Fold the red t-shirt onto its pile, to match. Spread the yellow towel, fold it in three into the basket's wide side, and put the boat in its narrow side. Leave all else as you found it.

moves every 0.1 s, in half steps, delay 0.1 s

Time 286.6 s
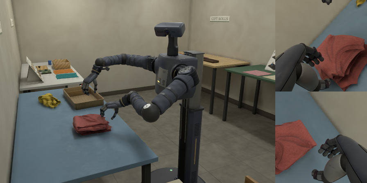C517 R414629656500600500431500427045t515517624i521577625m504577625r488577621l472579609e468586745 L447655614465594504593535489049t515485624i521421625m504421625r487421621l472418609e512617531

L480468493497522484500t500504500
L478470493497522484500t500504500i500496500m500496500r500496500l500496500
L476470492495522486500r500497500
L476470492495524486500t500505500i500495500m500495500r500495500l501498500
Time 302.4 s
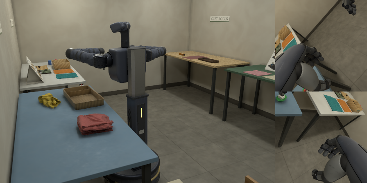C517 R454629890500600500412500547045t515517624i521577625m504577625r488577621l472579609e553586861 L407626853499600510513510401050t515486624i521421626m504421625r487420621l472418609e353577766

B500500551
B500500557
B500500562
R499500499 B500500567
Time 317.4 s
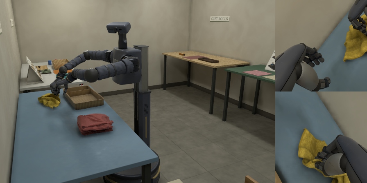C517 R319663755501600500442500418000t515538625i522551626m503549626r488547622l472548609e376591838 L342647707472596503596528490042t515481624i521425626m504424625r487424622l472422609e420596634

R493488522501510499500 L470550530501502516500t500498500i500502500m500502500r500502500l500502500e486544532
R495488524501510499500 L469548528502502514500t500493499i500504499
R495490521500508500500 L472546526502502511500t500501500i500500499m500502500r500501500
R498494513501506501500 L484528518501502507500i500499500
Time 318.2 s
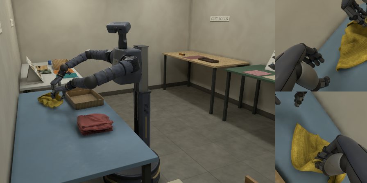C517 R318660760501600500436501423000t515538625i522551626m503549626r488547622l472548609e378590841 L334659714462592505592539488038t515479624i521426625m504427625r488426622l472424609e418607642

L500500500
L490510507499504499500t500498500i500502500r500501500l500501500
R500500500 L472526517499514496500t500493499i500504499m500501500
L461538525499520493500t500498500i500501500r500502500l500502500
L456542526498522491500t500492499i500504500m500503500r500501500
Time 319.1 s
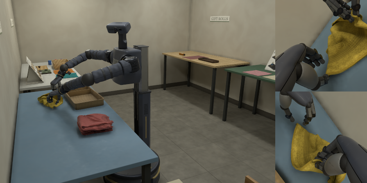C517 R318660760501600500436501423000t515538625i522551626m503549626r488547622l472548609e378589841 L320672723472595511589530466033t515477624i521429626m504429625r488428622l472426609e410606657

L497528503e505530512
L499528499e507530507
L497520500e505524509
L493510504e502516511
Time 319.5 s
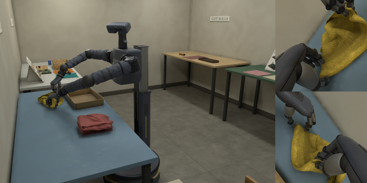C517 R318660760501600500436501423000t515538625i522551626m503549626r488547622l472548609e378589841 L319678723472595511589530465034t515478624i521429626m504429625r488428622l472426609e411611660

L491502505e499508511
L490502504e501512513
L491500502
hold
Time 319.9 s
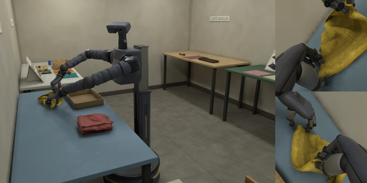C517 R318660760501600500436501423000t515538625i522551626m503549626r488547622l472548609e378589841 L317679724472595511589530465034t515478624i521429626m504429625r488428622l472426609e411613662

hold
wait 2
Lt500495500i500507500m500504500r500505500l501505500
hold
Lt500495500i500507499m500504500r500505500l500505500
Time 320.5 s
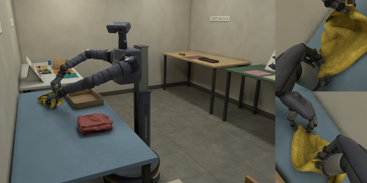C517 R318660760501600500436501423000t515538625i522551626m503549626r488547622l472548609e378589841 L317679724472595511589530465029t515476624i521432626m504431625r488430622l472428609e411613663

Lt500495500i500507499m500504500r500505500l500505500
Li500506500m500504500r500505500l500505500
Lt500496500m500504500r500505500l500505500
Lt499496500i500505500m500505500r500505500l500505500
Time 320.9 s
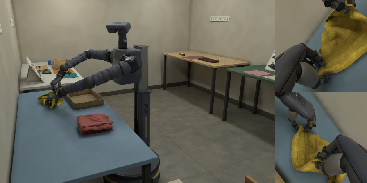C517 R318660760501600500436501423000t515538625i522551626m503549626r488547622l472548609e378589841 L317678724472595511589530465017t516470625i521440626m504435625r488436622l472434609e411613663

Lt499495500i500506500r500505500l500505500
Lt500495500i500506500m500505500r500505500l500505500
Lt500494500i500506500m500505500r500505500l500505500
Lt500494500i500507499m500505500r500505500l500505500
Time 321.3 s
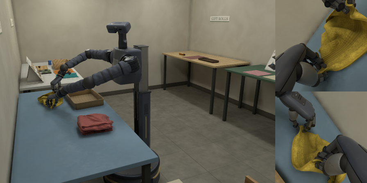C517 R318660760501600500436501423000t515538625i522551626m503549626r488547622l472548609e378589841 L317678724472595511589530465008t515466625i521446626m504440625r488442622l472440609e411613663

Lt500494500i500507498m500505500r500505500l500506500
Lt500492499m500506500r500505500l500506500
Lt500494499m500506499r500505500l500506500
Lt500495498i499502499m500507499r500505500l501505500
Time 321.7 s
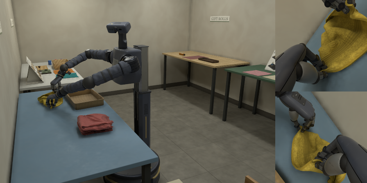C517 R318660760501600500436501423000t515538625i522551626m503549626r488547622l472548609e378589841 L317679724472595511589530465003t515464626i522448626m504444627r488448622l472447610e411613663

Lm500508498r500504500
Lm500508499
Lt501486496i499505498m501504497
Lt503471489i499513494m501507495
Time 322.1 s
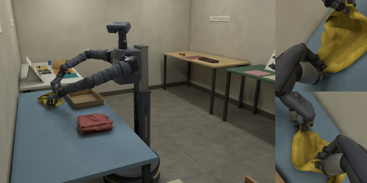C517 R318660760501600500436501423000t515538625i522551626m503549626r488547622l472548609e378589841 L317678724472595511589530465002t514466626i521449626m503448627r487453622l473451610e411613663

Lt506459480i498520491m501510493
Lt506457477i498522489m501513493
hold
Li497523488
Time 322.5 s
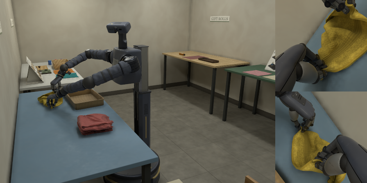C517 R318660760501600500436501423000t515538625i522551626m503549626r488547622l472548609e378589841 L317678724472595511589530465000t515461625i521448626m503447626r488453622l473451609e411613663

hold
Lt506459477
hold
L500502500
L500504500
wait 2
R494492497497502503500 L506478486501492499500e510510478
R487484495496504504500 L511454474501482499500e515508460
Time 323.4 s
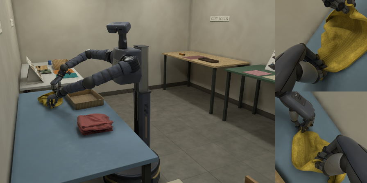C517 R318660760501600500436500423000t515538625i522551626m503549626r488547622l472548609e378588841 L317678724472595511589530465000t515461625i521448626m503447626r488453622l473451609e412614661

R486480494496504504500 L513442467500480500500
R486478491495504507500 L513438467500480500500
R485468489491506511500 L513434469500480503500
R486456488487506512500 L514430471500480508500
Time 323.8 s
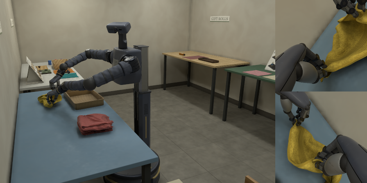C517 R314655758496600496433494426000t515538625i522551626m503549626r488547622l472548609e379588841 L320665717471595507593530480000t515461625i522448626m503448626r488453622l473451609e414612652

R485450487485506513500 L517428471501480510500
R487450485487508515500 L516428470501482510500e509476468
R487450485487508515500 L516428470500482508500e506474473
R485450484485508513500 L516426470500480508500e505474476
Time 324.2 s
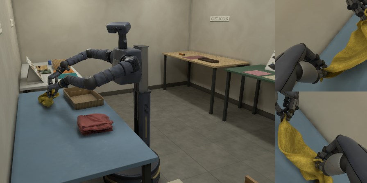C517 R311644755485598486431479431000t515538625i522551626m503549626r488547622l472548609e380587843 L323649710463593502593537493000t514461625i522448626m503448626r488453622l473451609e416608645

R485450484485508513500 L515428472501480510500e505478479
R487446485488508514500 L514426471501482510500e504474480
R491436484489508512500 L511424474500486508500e501472486
R495424483489508512500 L505420476498488510500e501464486
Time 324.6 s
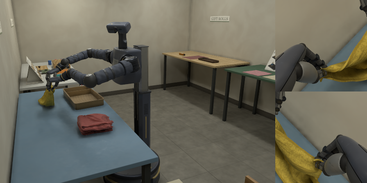C517 R307633751474594477430466438000t514538624i522551626m503549626r488547622l472548609e381586844 L326633703456590497590544507000t514460625i522448626m503447626r488453622l473451609e418603640

R498418483489506512500 L502418479498490510500
R499418484489506512500 L502416479498492510500
R499418482491506514500 L502418479497492511500
R498418483492506512500 L502420479497492511500e500460492
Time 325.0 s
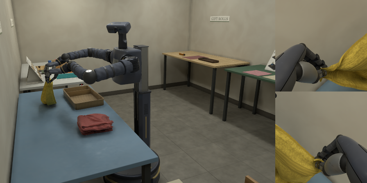C517 R306615748464589472430454445000t514538624i522551626m503549626r488547622l472548609e381584844 L326615698450586493585551512000t514460625i522448626m503447626r488453622l473451609e418595638

R499418482491506511500 L502418479498490510500m502513493e499458496
R499418482489506512500 L504418480498490510500e502458493
R497418481491506514500e491484490 L504418480497492511500
R498418483492508512500e489480488 L504418478497492511500
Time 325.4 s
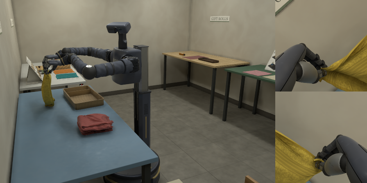C517 R305596743455583468433444451000t514538624i522551626m503549626r488547622l472548609e379582842 L327597694444582487580558517000t514460625i522448626m505447626r488453622l473451609e418586637

R498418483489508512500e487482482 L504416478499492511500
R499426482491506511500e488484484 L502424479498492510500
R499454490495504507500 L502454487500494506500
R500484497 L500484497500498503500
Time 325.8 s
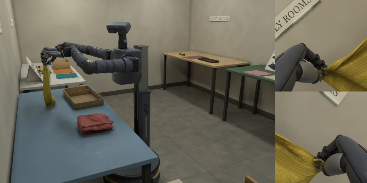C517 R305579739446577465435436458000t514538624i522551626m503549626r488547622l472548609e377578839 L327579689438577483574564521000t514460624i522448626m505447626r488453622l473451609e418579636

hold
hold
R500500500
hold
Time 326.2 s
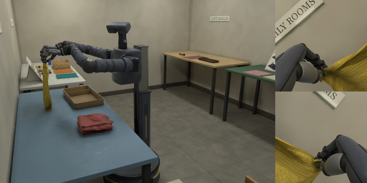C517 R305579740446577465435436459000t514538624i522551626m503549626r488547622l472548609e377578839 L327579689438577483574564521000t514460624i522448626m505447626r488453622l473451609e418579636

R500496500 L501496499
R499476490498500504500 L502476487500498503500
R498452480497502506500 L501450475498498507500
R500438473495502507500 L502438466498498507500
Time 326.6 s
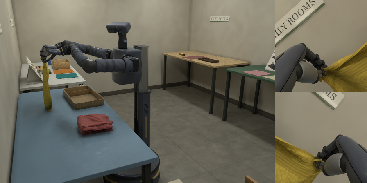C517 R304575738445575465437434459000t514538624i522551626m503549626r488547622l472548609e375577837 L327576687437576482573565521000t514460624i522448626m505447626r488453622l473451609e419577635

R500436470495502507500 L502436466498498507500
R500436473495502507500 L502436469497496508500
R498438474497504508500 L502436469497496508500
R497436476497504508500e486472470 L502436469497498508500e515470489
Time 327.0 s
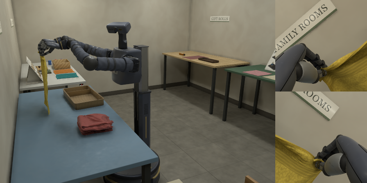C517 R304561732441571463439430463000t514538624i522551626m503549626r488547622l472548609e371572830 L327561680433571479568570521000t514460624i522447626m505447626r488453622l473451609e422572633

R498436474495502507500e487470468 L502436469497498508500
R500436473495502507500e489472470 L503438468498498507500
R499440472495502507500 L502440466498498507500
R496462460497502506500 L498460456
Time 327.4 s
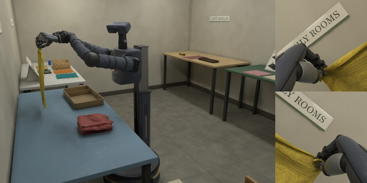C517 R303547726436567462442426466000t514538624i522551626m503549626r488547622l472548609e369566823 L327547673430567477564574521000t514460624i522447626m505447626r488453622l473451609e425566632

R494488446 L494486443
R493500436 L493500433
R493500433 L493502430
R495500435e486488446 L495500435
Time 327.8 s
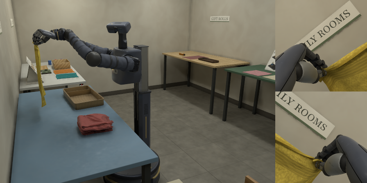C517 R302544714435566462443425467000t514538624i522551626m503549626r488547622l472548609e364563811 L326544661429566476563575521000t514460624i522447626m505447626r488453622l473451609e429568626

R495500437e488486446 L496498439e525502477
R494498440e490488444 L496498439
R496498439e491490443 L496498436
R495500437 L495500435
